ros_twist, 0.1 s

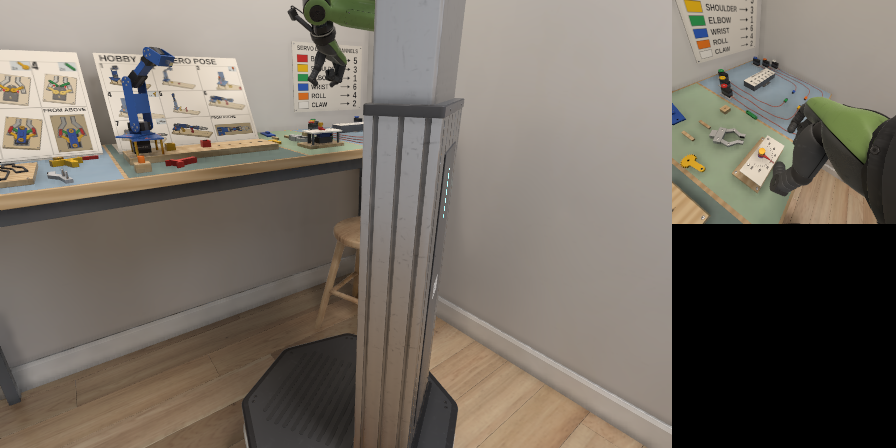R 246 -381 977, 31 -7 -95, -33 -94 -4, 34, tips 15 13 110, 15 80 110, 6 44 74, -10 40 66. Base. Camera -233 625 990, 37 -85 -37, -92 -40 0

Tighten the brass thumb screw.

finished: true
